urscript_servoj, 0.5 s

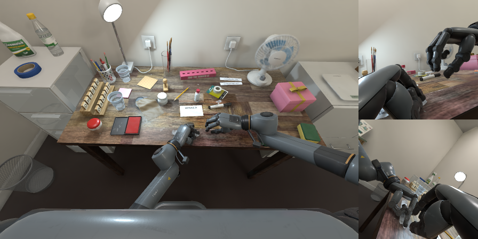R joints 18 70 -57 97 -20 39 62, 460 -146 67, 13 52 -84, 21 82 54, 14, tips 17 31 124, 25 62 125, 6 62 125, -13 41 66. L joints -12 2 -37 86 -43 5 70, 478 -87 7, 35 -68 -64, -83 9 -55, 0, tips 24 -44 81, 24 -48 124, 6 -44 75, -13 -40 67. Torso joints 638. Base. Head 0 55. Camera 121 0 632, 58 0 -82, 0 -100 0
servoj([0.3158, 1.2169, -0.9959, 1.6998, -0.3453, 0.6846, 1.0844]) # right
rq_move(218) # right
set_thumb([0.017, 0.031, 0.124]) # right
set_index([0.025, 0.062, 0.125]) # right
set_middle([0.006, 0.062, 0.125]) # right
set_ring([-0.013, 0.041, 0.066]) # right
servoj([-0.2161, 0.0351, -0.6421, 1.5063, -0.7520, 0.0909, 1.2237]) # left
rq_move(255) # left
set_thumb([0.024, -0.044, 0.081]) # left
set_index([0.024, -0.048, 0.124]) # left
set_middle([0.006, -0.044, 0.075]) # left
set_ring([-0.013, -0.040, 0.067]) # left
set_torso([0.638])
set_base([0.000, 0.000, 0.0000])
set_head([-0.0014, 0.9583])

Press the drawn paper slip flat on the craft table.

servoj([0.3167, 1.2168, -0.9962, 1.6991, -0.3452, 0.6852, 1.0852]) # right
set_index([0.024, 0.062, 0.125]) # right
set_middle([0.006, 0.061, 0.125]) # right
set_ring([-0.013, 0.041, 0.067]) # right
servoj([-0.1944, 0.0969, -0.6894, 1.5838, -0.7391, 0.0115, 1.2729]) # left
set_thumb([0.024, -0.044, 0.080]) # left
set_index([0.023, -0.047, 0.124]) # left
set_base([0.000, 0.000, -0.0004])
